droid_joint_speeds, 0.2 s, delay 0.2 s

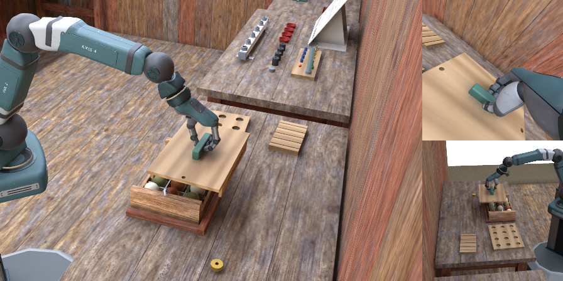R joints 43 15 86 41 6, 511 -391 180, 5 4 -100, 68 -73 1, 15, tips 16 31 124, 21 60 126, 4 61 125. Torso joints 469. Base. Camera 16 -1313 858, 41 73 -54, 89 -46 6

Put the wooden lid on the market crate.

[0.03, -0.01, 0.22, -0.20, -0.02, 1.00, 0.000, 0.000, 0.000, 0.000, 0.000, 0.000, 0.000, 0.000, 0.000, 0.000, 0.000, 0.000, 0.00]
